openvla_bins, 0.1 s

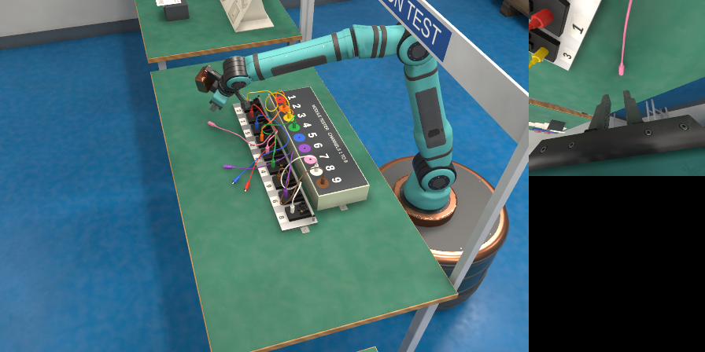R -174 -253 1708, -39 33 86, -40 78 -48, 24. Base. Camera 1962, 0 -69 -72

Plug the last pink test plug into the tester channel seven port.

126 131 132 120 134 134 55 128 128 128
